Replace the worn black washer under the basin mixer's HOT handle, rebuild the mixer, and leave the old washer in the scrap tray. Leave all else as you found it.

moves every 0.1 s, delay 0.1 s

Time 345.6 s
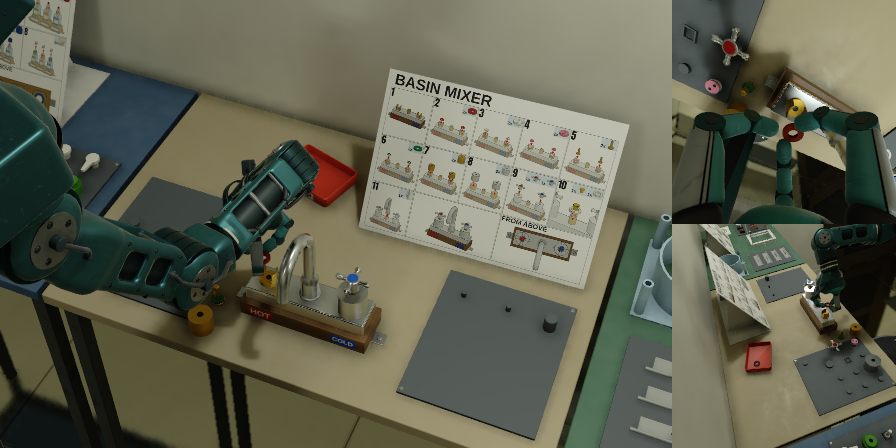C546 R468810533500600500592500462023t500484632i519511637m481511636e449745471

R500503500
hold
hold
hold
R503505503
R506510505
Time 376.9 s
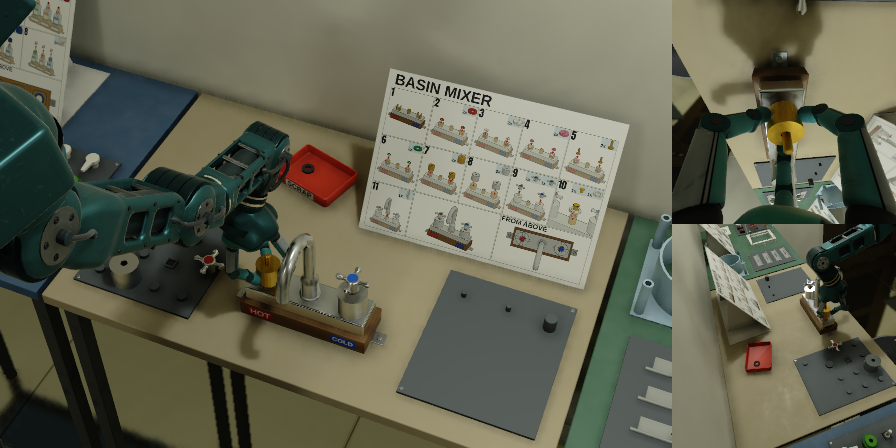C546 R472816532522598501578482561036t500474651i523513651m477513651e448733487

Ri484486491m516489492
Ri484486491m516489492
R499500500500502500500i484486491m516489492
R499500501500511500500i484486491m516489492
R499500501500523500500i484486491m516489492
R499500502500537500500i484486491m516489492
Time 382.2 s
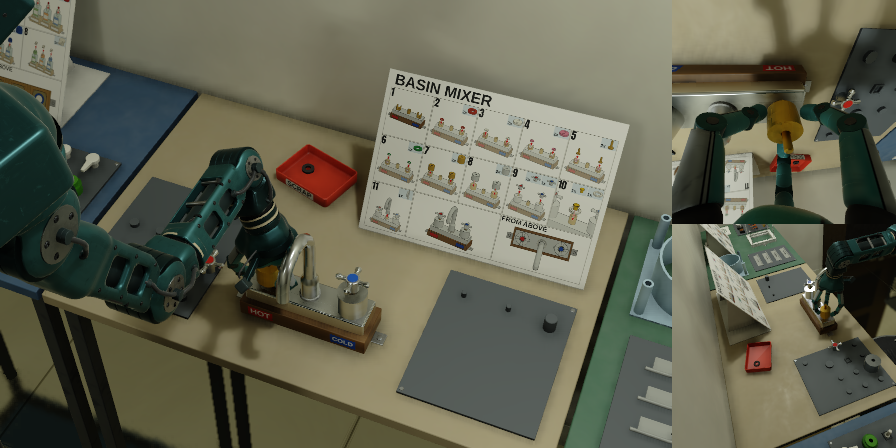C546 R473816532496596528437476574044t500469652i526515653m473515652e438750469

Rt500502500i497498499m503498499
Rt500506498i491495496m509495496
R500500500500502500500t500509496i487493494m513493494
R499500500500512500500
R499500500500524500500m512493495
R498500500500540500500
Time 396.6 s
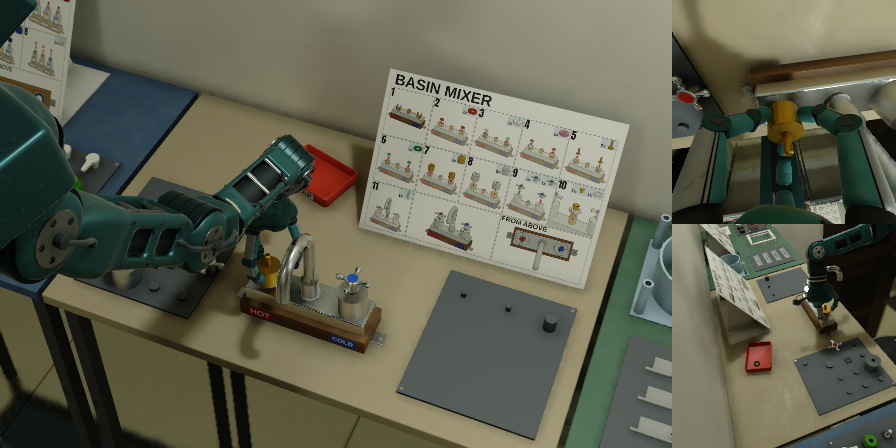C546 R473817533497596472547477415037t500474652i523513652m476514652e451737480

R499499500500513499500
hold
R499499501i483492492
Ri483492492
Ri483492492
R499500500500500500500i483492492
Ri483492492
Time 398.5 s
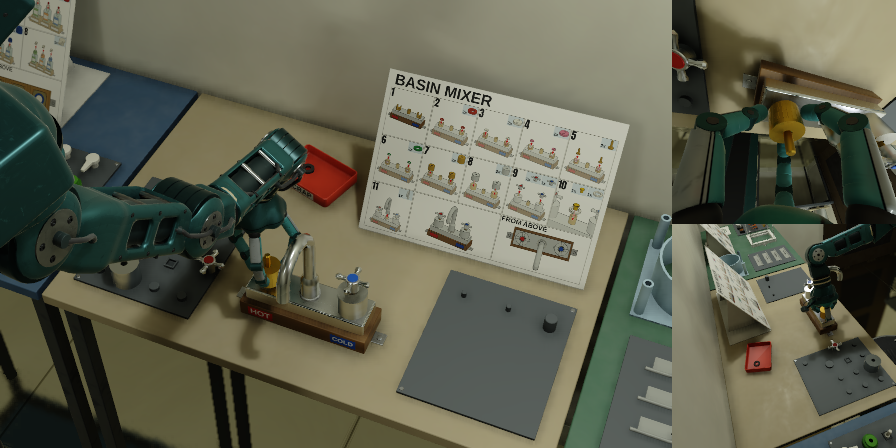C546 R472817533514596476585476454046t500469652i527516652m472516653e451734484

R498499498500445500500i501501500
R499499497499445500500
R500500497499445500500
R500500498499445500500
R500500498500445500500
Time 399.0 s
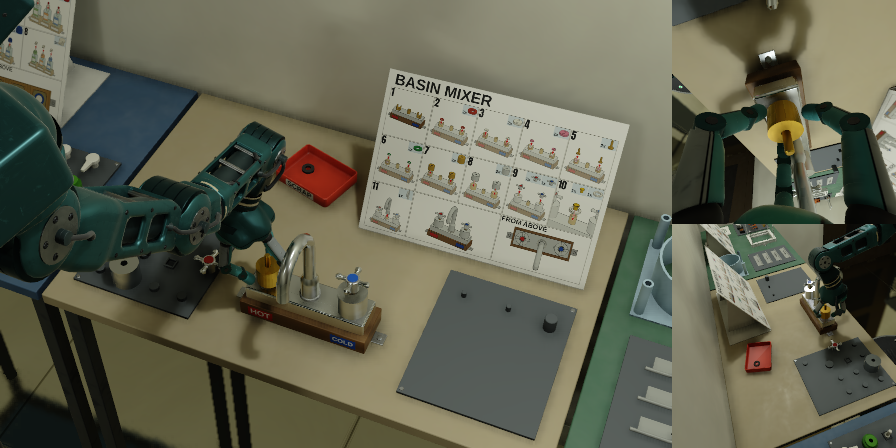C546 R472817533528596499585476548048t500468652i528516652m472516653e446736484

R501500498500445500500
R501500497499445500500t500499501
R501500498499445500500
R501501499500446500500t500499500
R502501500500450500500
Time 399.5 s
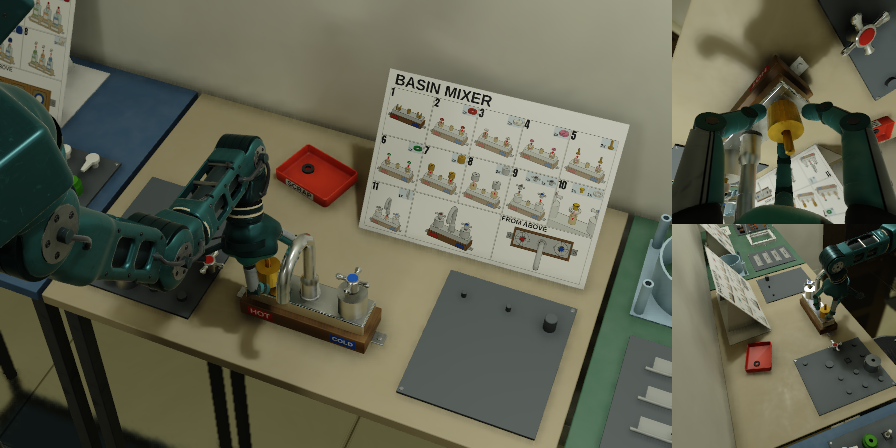C546 R472816532516596522505477597049t500467653i528516652m472516653e440744476

R502500499500457499500
R501500499500467499500
R500500500500477500500
R500500500500487500500
R500500500500494500500
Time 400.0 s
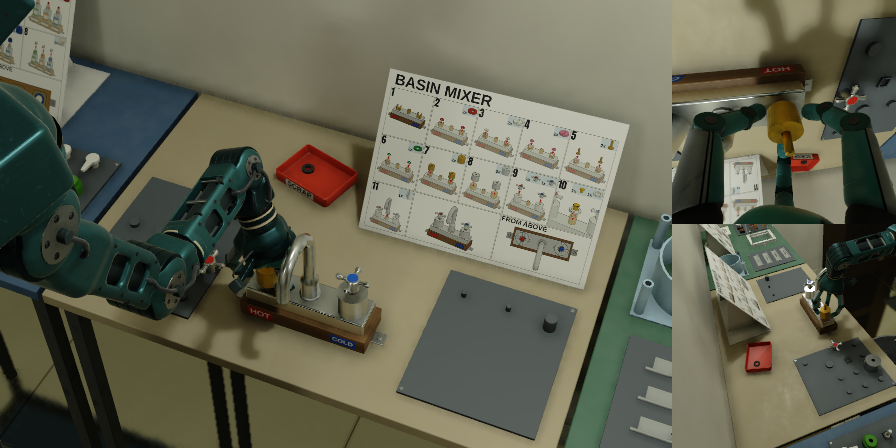C546 R473817532498596527441477577049t500467652i528516652m472516653e439749469

hold
hold
Rt500501500i499500500m502499500
Rt500507500i495497500m505497500
Rt500510500i491495500
Rt500505500i495497500m505497500
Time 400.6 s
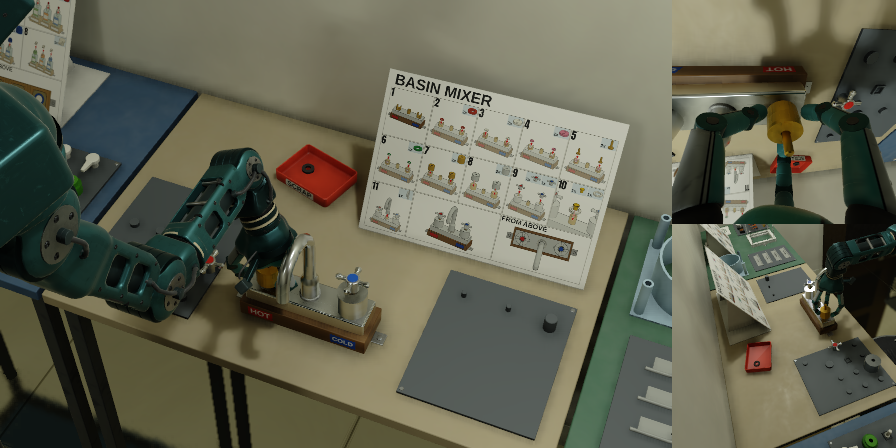C546 R473817532496596527437477574043t500471652i526515652m474515653e438749469

Rt500499500i496498500m500500499
Rt500504498i496498498m506496497
Rt500510496i490494495m513493494
Rt500515494i484491492m519489492
hold
R500499500500509500500
R499499500500521500500
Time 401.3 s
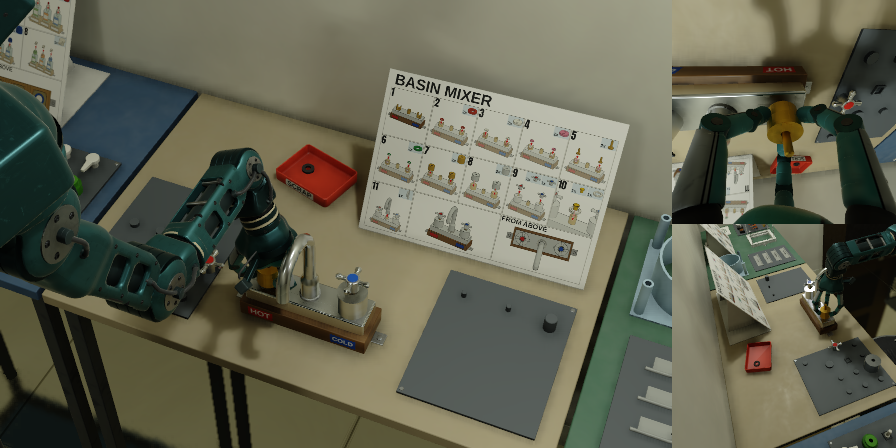C546 R473817532496596527438477575037t500474652i522513652m476514652e438749469

R498499501501538500500
R497499501501551500500
R497499502500558500500
R498499502500560500500
R498499502500561500500
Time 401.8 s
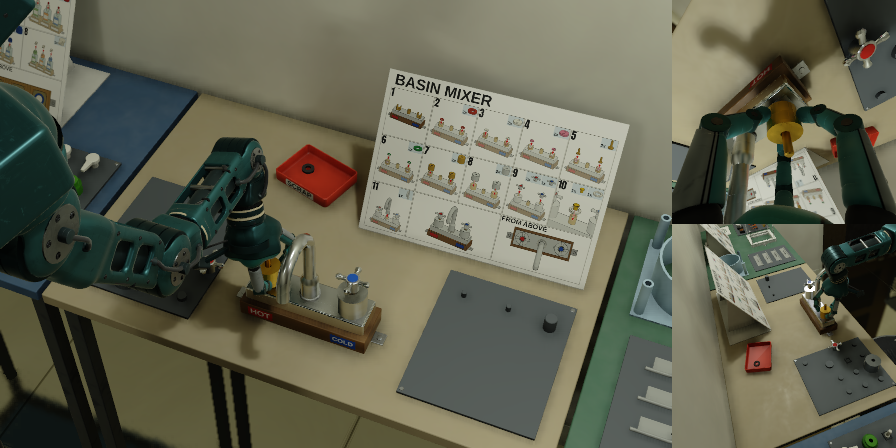C546 R472817532518596521512476596037t500473652i522513651m476514652e440745476

R499499502500561500500
R499499503500561501500
R500499502501561501500
R500499502501560500500
R501499502500560500500
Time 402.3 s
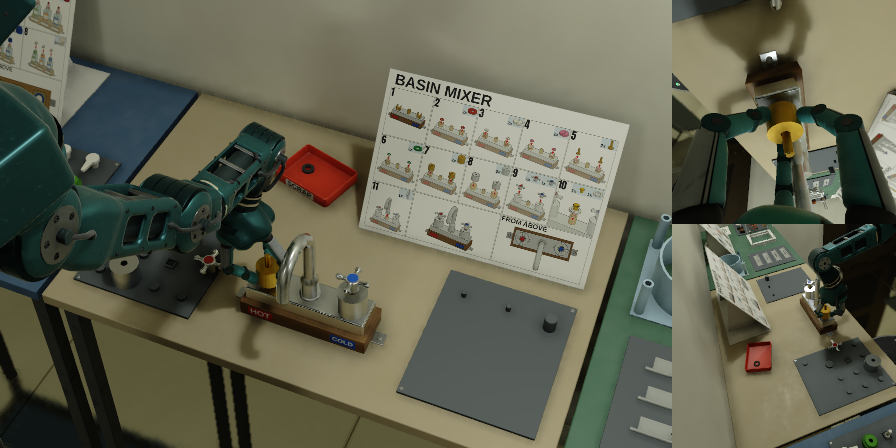C546 R472817533527596494592476532037t500474652i522513652m476514652e447734485

R501499502500561500500
R501500502501561500500
R502500501501561500500
R502499500501560500500
R501499500500551500500
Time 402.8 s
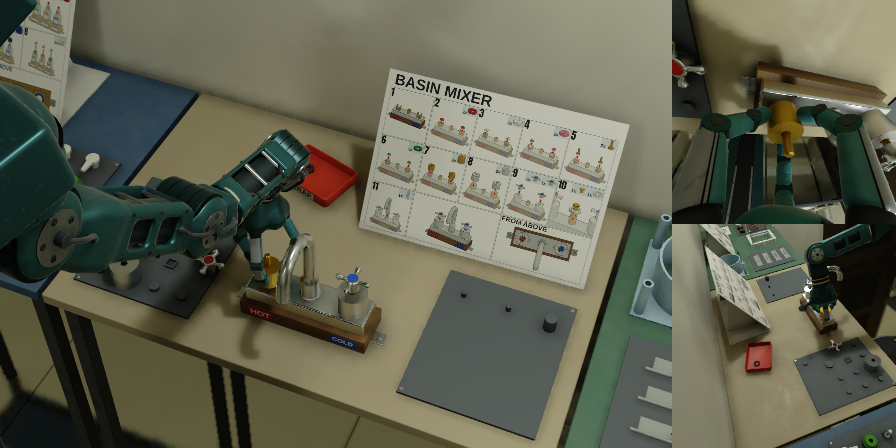C546 R473817533506596473570477433037t500474652i523513652m476514653e451734483

R501499500500539499500
R500499500500522499500
R499499500501509499500
hold
hold
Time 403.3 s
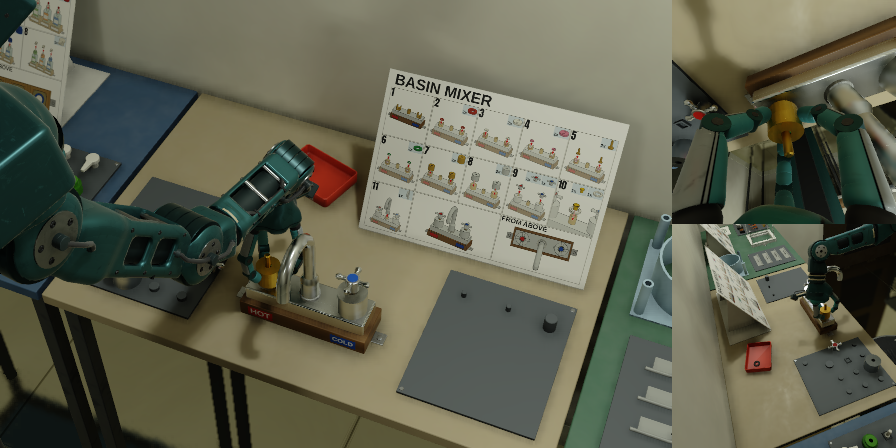C546 R473817533492596474530477407037t500474652i523513652m476514652e450740477

R499500500500500500500
hold
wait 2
Rt500512496m516490492
R499499500499497499500t500506498i493496497m508495497
R498499500499494499500t500499500i500500501m500500501
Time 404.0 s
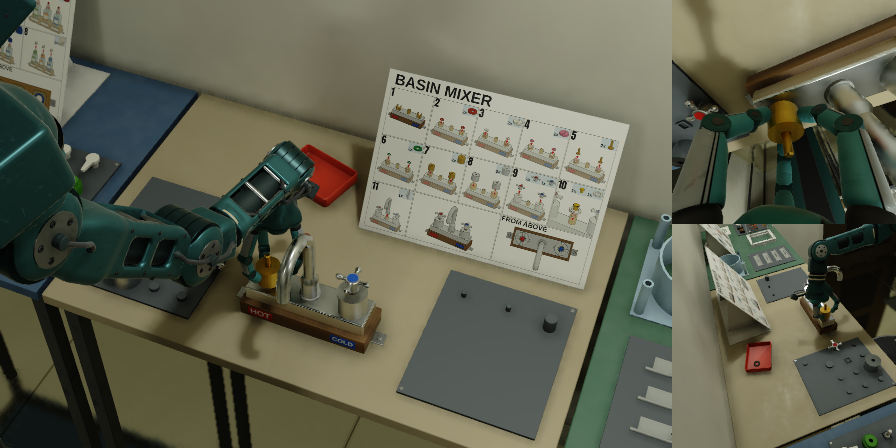C546 R473817533492596474529478407037t500474652i523513652m476514652e450740477

R498499500500487499500i501500500m499500500
R498500500500478499500t500498500i501500500m499501500
R498500500500464499500t500498500i501500499m498501499
R498500500500453500500t500497500i501501499m497502500
R498500499499447500500
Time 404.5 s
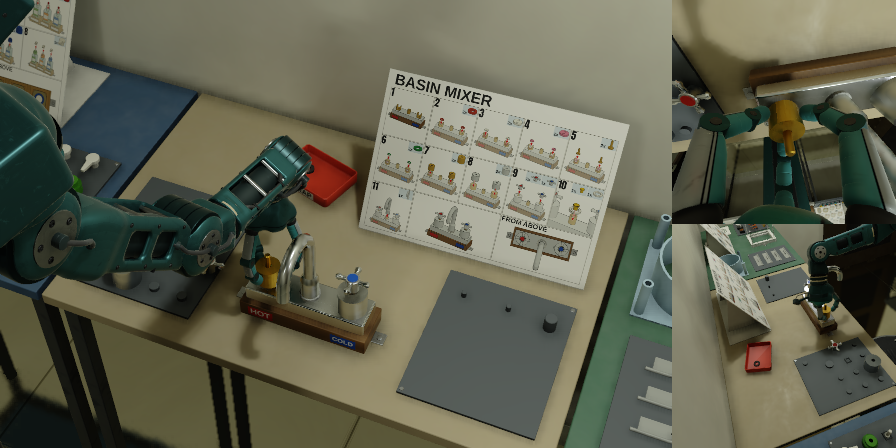C546 R472817533502596473557477421042t500472652i526515652m474515653e450738480

R498500498499445500500
R498500498500445500500t500499500
R498500497500445500500t500498500i501501500
R499499497500445500500i501501501
R499499497499445500500
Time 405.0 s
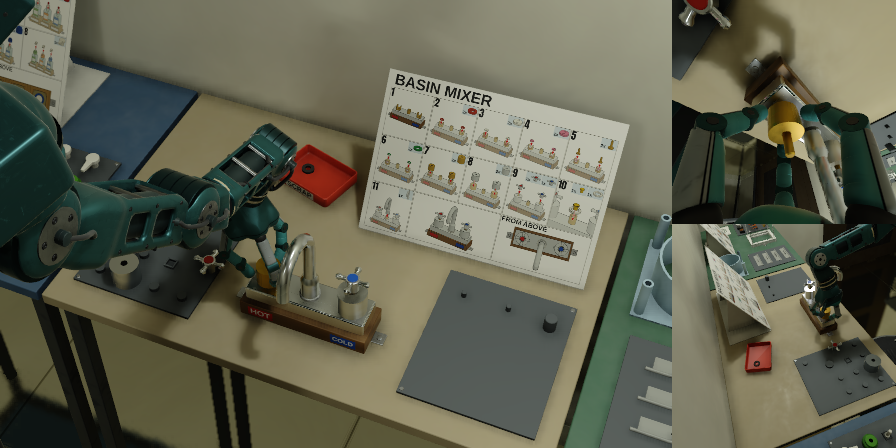C546 R472817533524596487597476505046t500469652i527516652m472516653e449733486

R500500498499445500500
R500501498499445500500
R501500498500445500500
R501500498500445500500
R501500498500445500500
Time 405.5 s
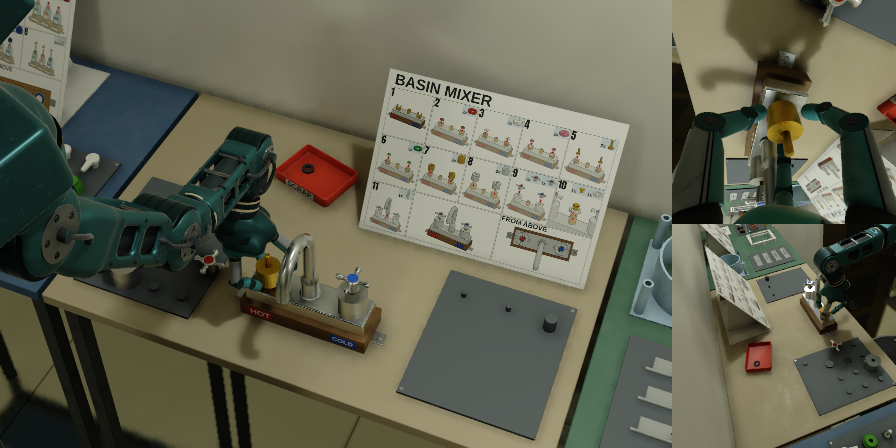C546 R472817532524596513548476585048t500468652i528516653m472516653e443740480

R501500498500446500500
R502500499500449499500
R502500499500454499500
R501500500499464499500
R500500500500474500500
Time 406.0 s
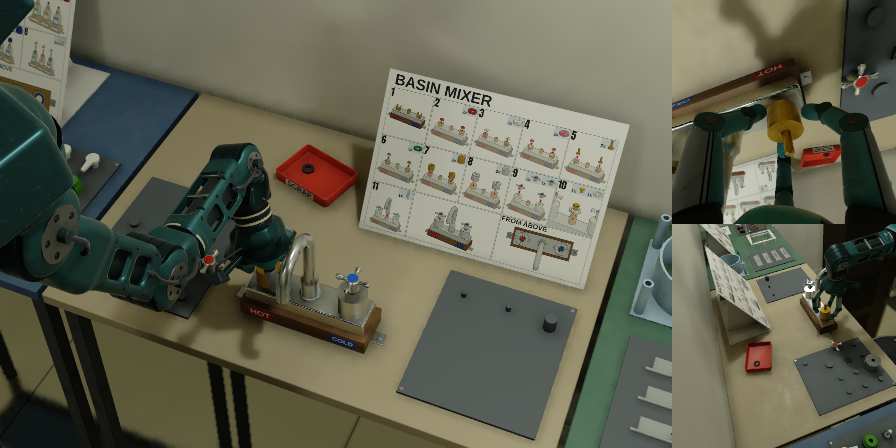C546 R473817532504596528460476588048t500468652i528516653m472516653e439748471

R500500500500484500500
R500500500500492500500
hold
hold
hold
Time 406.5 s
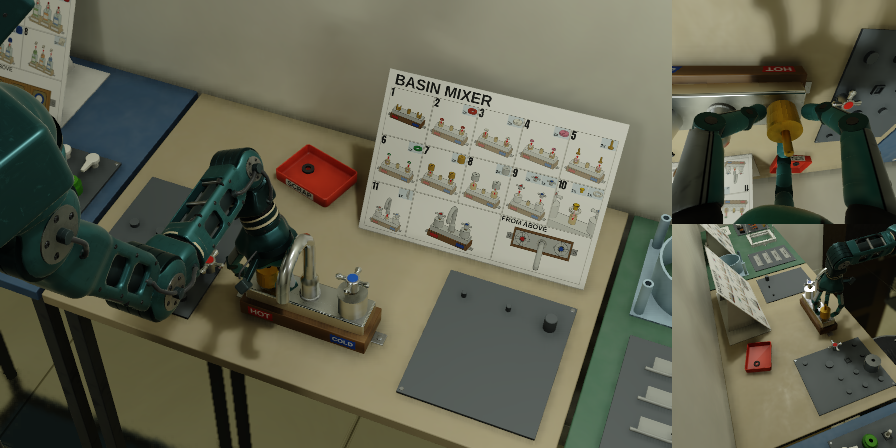C546 R473817532496596527437476574048t500468652i528516653m472516653e438749469

Rt500504501i495497500m505497500
Rt500509501
Rt500504501i495497500m505497500
Rt500500499i495497500m501499500
Rt500505498i495497498m506496497
R500501500t500511496i490494495m513493494
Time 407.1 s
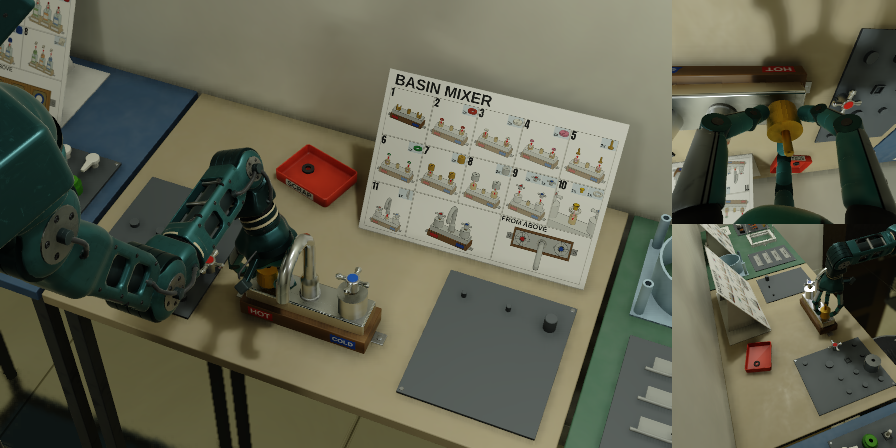C546 R473817532496596527437476574040t500471653i523513653m474515653e438749469

Rt500514495i486492493m517490492
Rt500511496i489494495m513492494
R500500500500506500500m513492495
R499500500500517500500
R498500500500531500500t500510497
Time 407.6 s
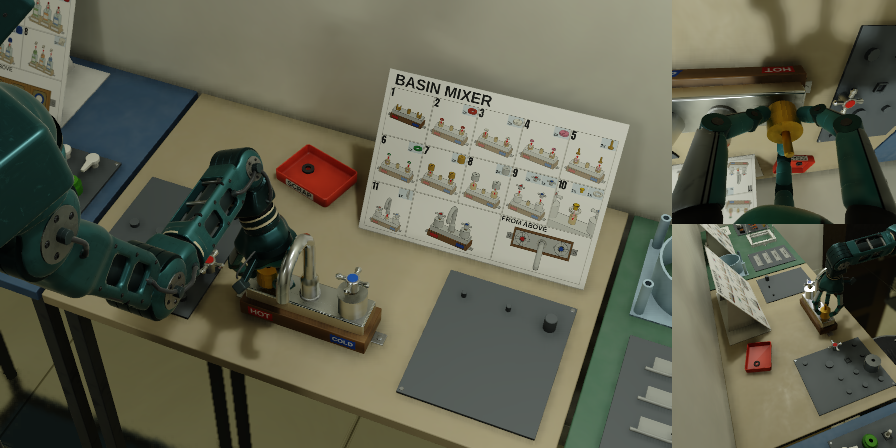C546 R473817532498596527442477578037t500473652i522513652m476514653e438749469

R498500501500545500500
R498500501500553500500i489494495m514491494
R498500501500556500500t500512496i487493494m516490493
R498500502500556500500t500513495i486492493m517489492
R498500502500556500500t500514495i485491493m518489492
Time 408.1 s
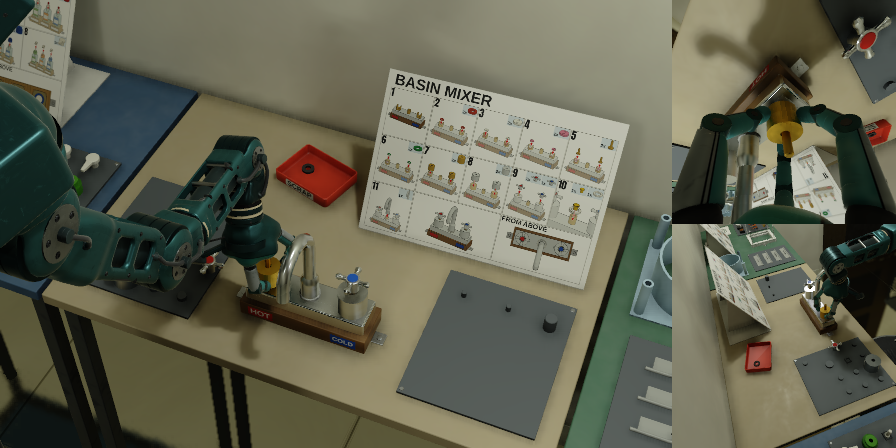C546 R472817532520596519522477595037t500473652i522513652m475514653e440744477

R499500502501556500500m518489491
R499500502501556500500m518489491
R500500502500556501500
R500500502500556501500
R500500502501551500500
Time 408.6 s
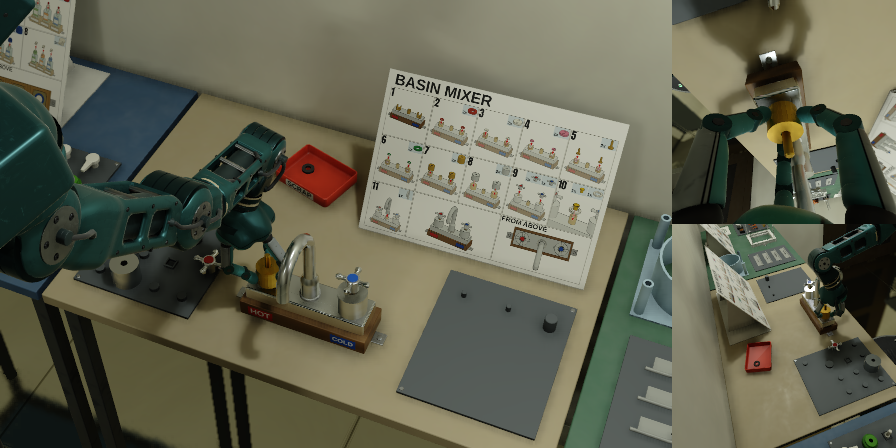C546 R472817533527596493592477531037t500474652i522513652m476514653e447734486

R500499501501541500500
R500499501501527500500
R499500500500512500500
hold
hold
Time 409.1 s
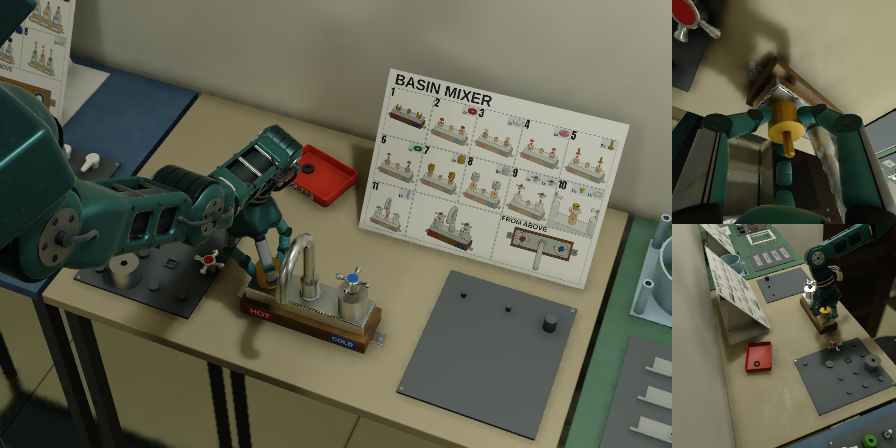C546 R472817533519596480595477480037t500475652i523513652m476514652e451731486

R499500500500500500500
hold
Rt500512495i483492492
Ri483492492
Rt500510496i485493494m516491493
R499499500500499499500t500504499i494497498m507496498
R499499500500498499500t500499500i500500501m499500500
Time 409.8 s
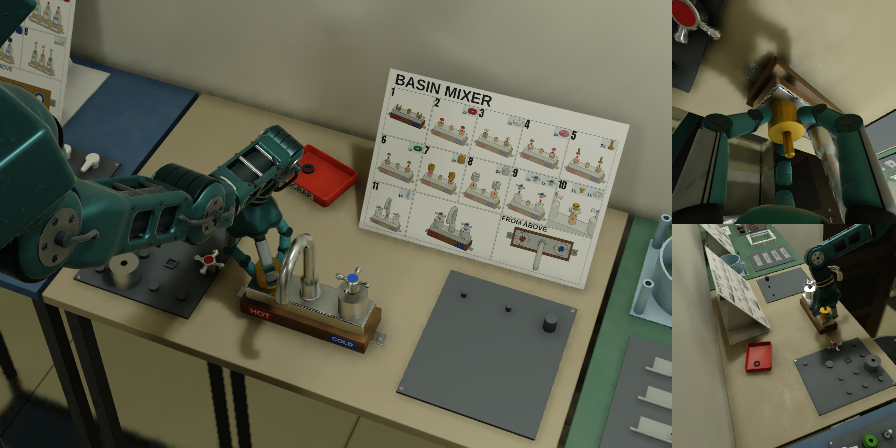C546 R472817533518596480595478479037t500475652i523513652m476514652e451731487

R499500500500496499500t500499500i501500500
R500500500500495499500t500498500i501501500m499501500
R500500499500493499500t500498500i501501500m499501500
R500500499500490500500t500496500i503502500m497502500
R500500500500486500500i503502499
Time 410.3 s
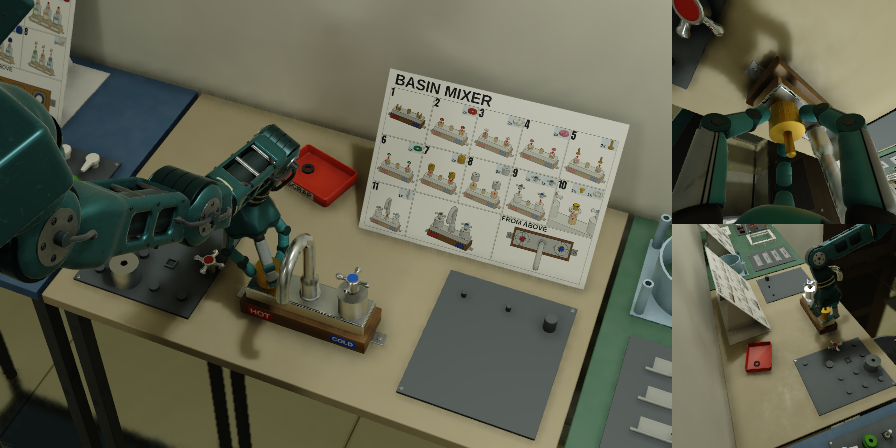C546 R472817533521596482596477486042t500472652i526515653m474515653e450732486

R500499499500483500500t500497499i502501499
R500499500500484500500t500498500m500500499
R500500499500488500500
R500500499500492500500
R500501499500494500500t500499500
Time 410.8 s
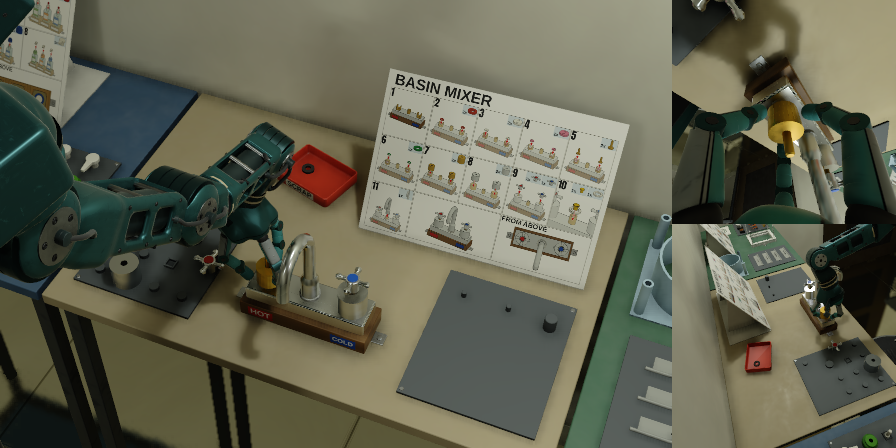C546 R472817533524596488597477511048t500468652i528516652m472516652e449732487

R500500500500496500500
hold
hold
Rt500501500m501500500
Rt500507500i495497500m505497500
Rt500503500i499499500m502499500
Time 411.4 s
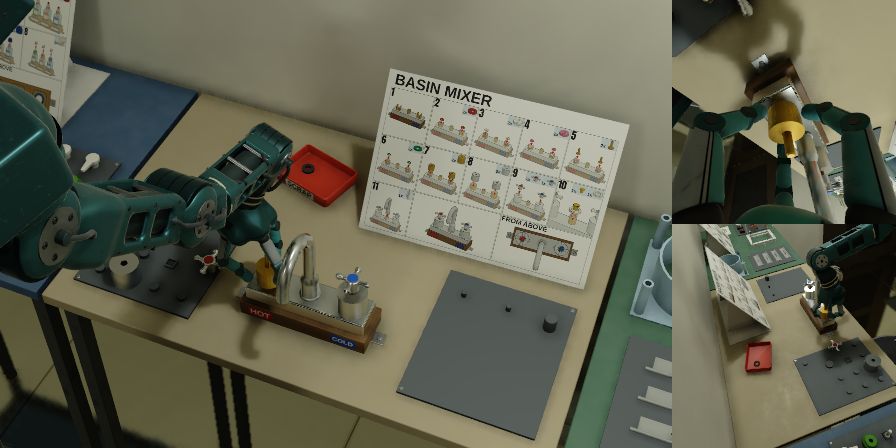C546 R472817533525596489596477516048t500468652i528516652m472516652e448733486

Rt500508497i489494496m511494496
Rt500515493i479488490m521488490
Rt500523489i470483483m531482482
hold
R500499501500508500500t500519491
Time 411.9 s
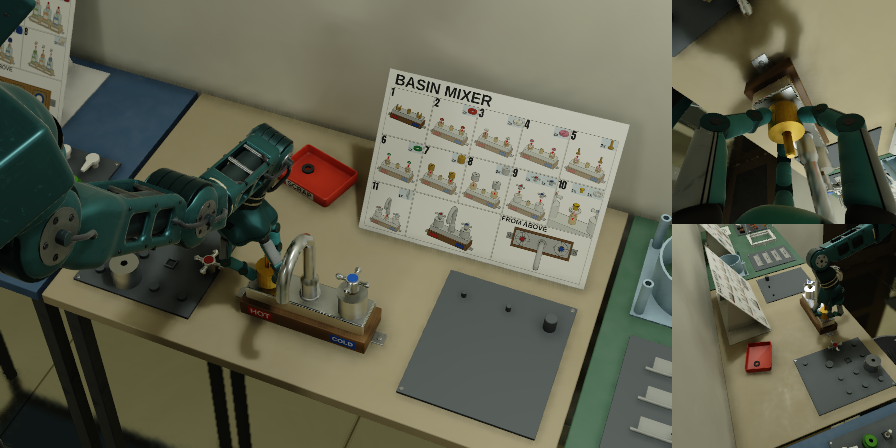C546 R472817533525596489596477516036t500475650i523513651m476514651e449733486

R500499501500518499500
R500499501500522499500
R500499501500522500500
R501499501500528500500
R501499502500536500500
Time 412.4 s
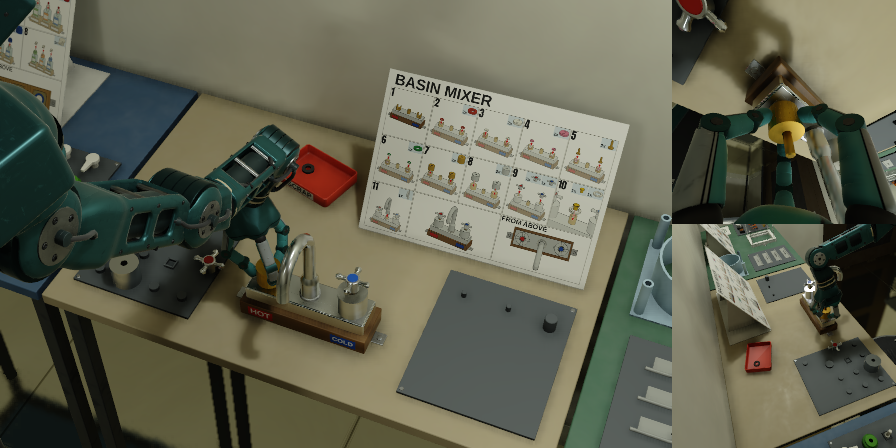C546 R472817533520596482596477485035t500476650i523513651m476514651e450732486

R501499501500538500500
R501499501500535500500
R501500500499529499500
R500500500500523499500
R500500499500517499500
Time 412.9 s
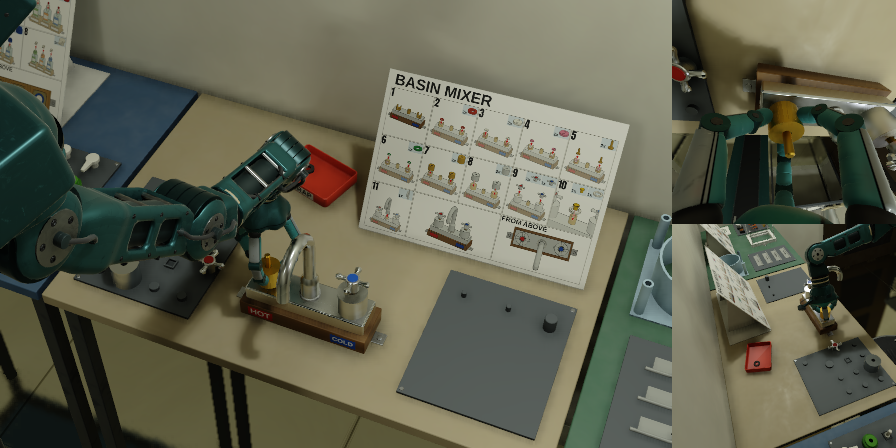C546 R472817533507596473571477434035t500476650i522513651m476514652e451735483

R500500499500513500500t500517492i472485484m531483481
R500500499499508500500
hold
Ri472485484m531483481
Ri472486484m531483481
Rt500515494i476487487m527485484
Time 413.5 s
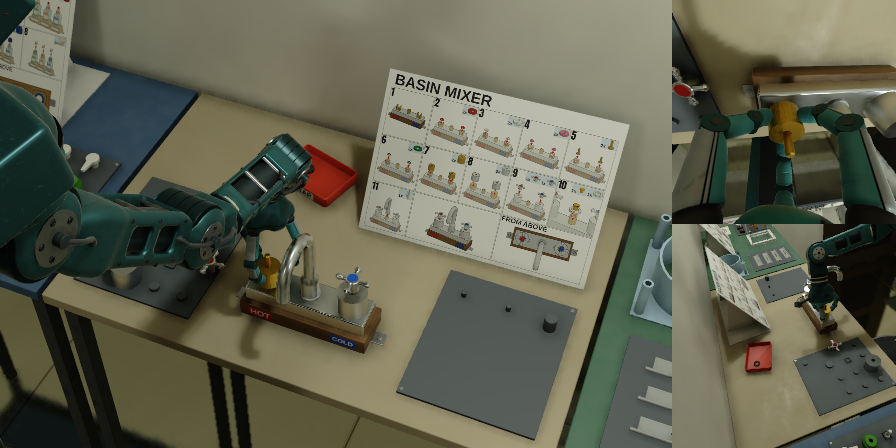C546 R472817534503596473562477425035t500476650i523513651m475514652e451737481

Rt500506498i489494496m512493495
R499501499t500499500i500500501m500500501
Rt500499500i501500500m499501500
R500499499t500498500i501500500m499501500
R500493499t500498500i501500499m498501499
R500487499t500496500i503502499m496502499
R500482500t500486501i510506500m491505500
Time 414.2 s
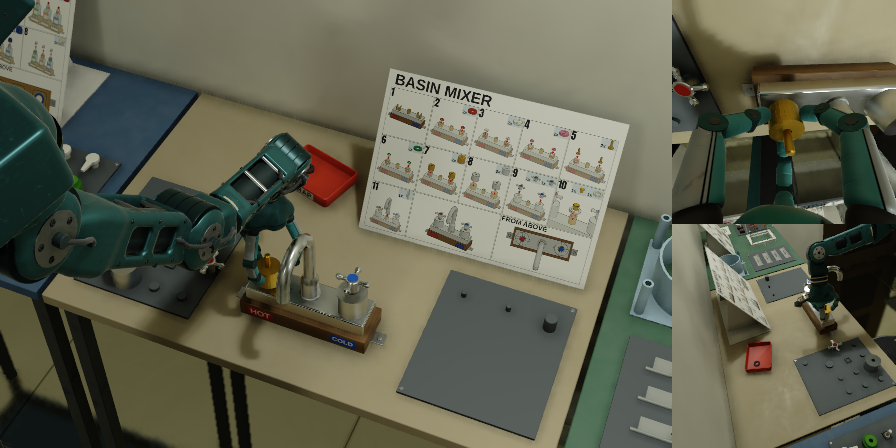C546 R472816533503596472561477424041t500473650i526515652m474515652e451737480

R500479500t500484502i513508501m489506501
R496478501501500500500i510506501
R492479502502500500500i505503501m495503500
R481482503503500501500
R470486505503500501500
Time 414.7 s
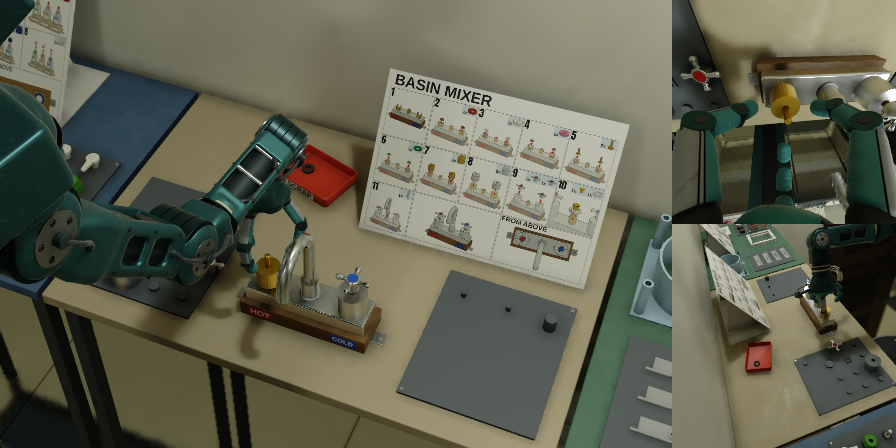C546 R471806534503597474560478423070t500457652i538522652m463522653e448741477

R459492506504500501500t500499500
R452497508505500500500
R449502509506500500500
R450506509506500501500
R451509508506500501500
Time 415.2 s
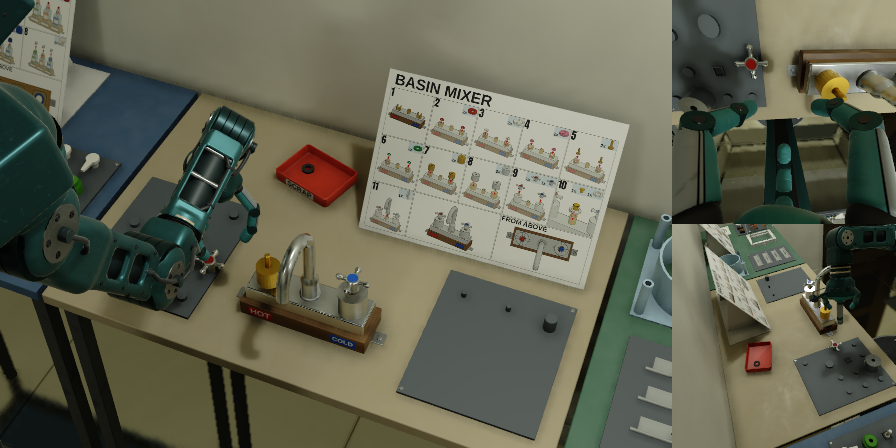C546 R449802537502598483561485422072t500456652i538522652m462522652e437748472

R451511508506500501500
R451513508506500501500
R452515508506500501500
R454517508505500501500
R458519507505500501500
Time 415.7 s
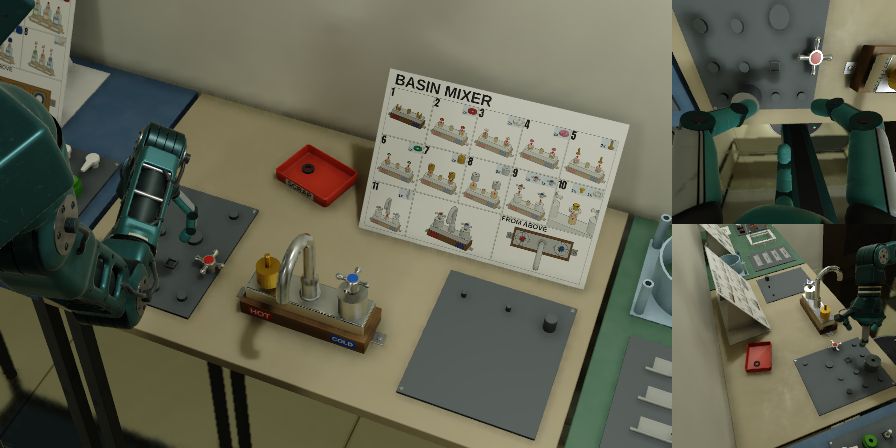C546 R423808542501600493561494421072t500456652i538522652m462522652e426753467

R469519505505500501500
R480519503504500501500
R491515501
R497511500
R500506500501500500500
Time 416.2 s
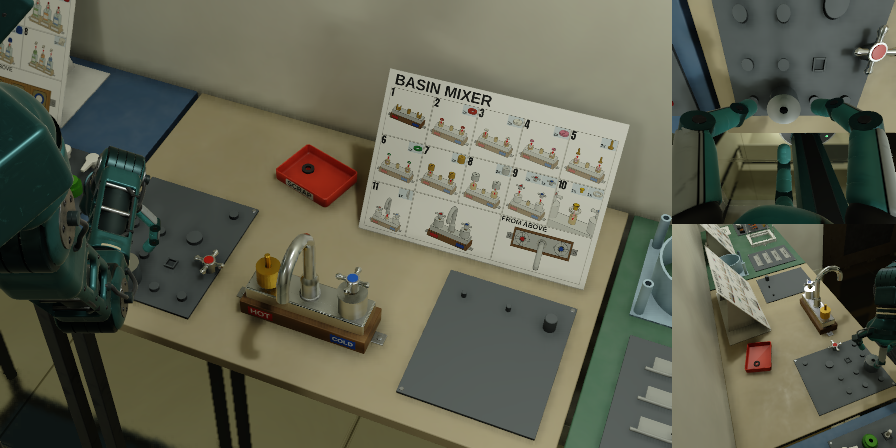C546 R409818544500600499561499421072t500456652i538522652m462522652e421753465

R500503500
hold
hold
hold
R500504501t500504500i496498500m504498500
R500508501
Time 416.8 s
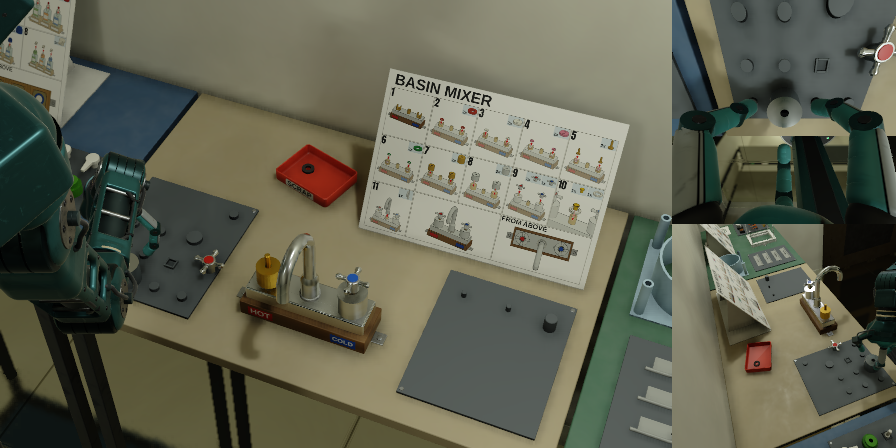C546 R409819545500600500561500421072t500456652i538522652m462522652e421753465

R499512501t500501500i499500500m501500500
R499514501t500505500i493496499m507496499
R500515500t500502500i498499500m501499500
R500515500t500506499i492495498m508495498
R501514500t500499500i501501500m499501500
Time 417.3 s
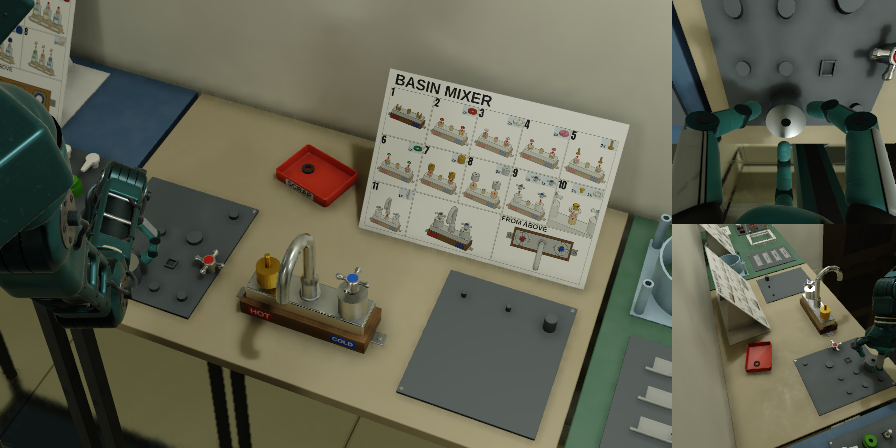C546 R408826545500600500561500421059t500461652i533519652m467519652e420753467

R500512500
R500507500m496502501
hold
hold
Rt500502500i498499500m502499500
Rt500508500i493496500m507496500
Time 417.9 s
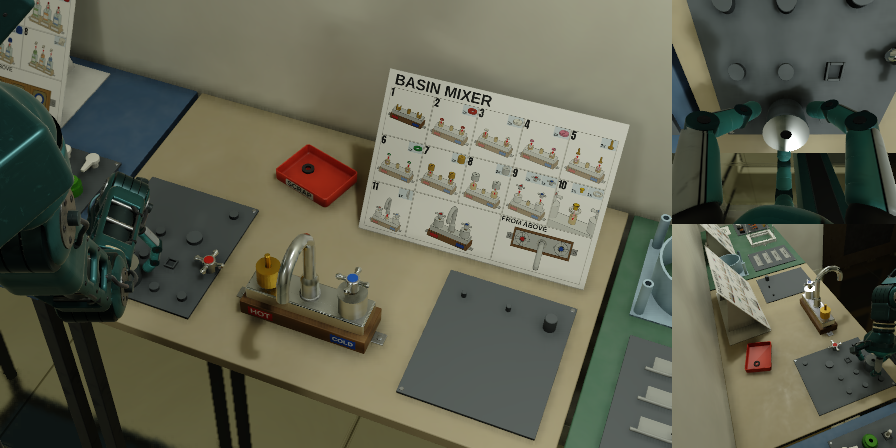C546 R408831545500600500561500421061t500461652i534519652m466520652e420752468

Rt500511500i490494500m510494500
Rt500508500i494496500m506496500
Rt500503499i495497498m505497498
Rt500507496i487493494m513492494
Rt500514494i479488490m522488490
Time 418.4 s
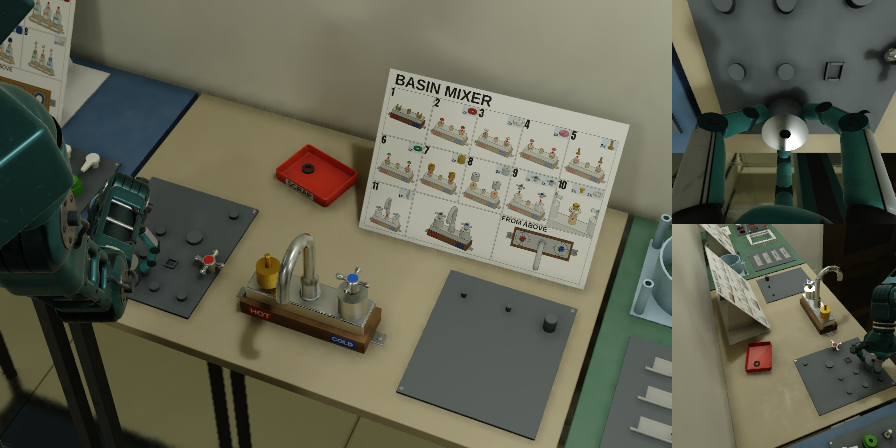C546 R408830545500600500561500421047t500469652i528516653m472516653e420752468

Rt500515494i478488490m522487490
R500499500
R500494500t500513495
R501487500
R506478499500499500500
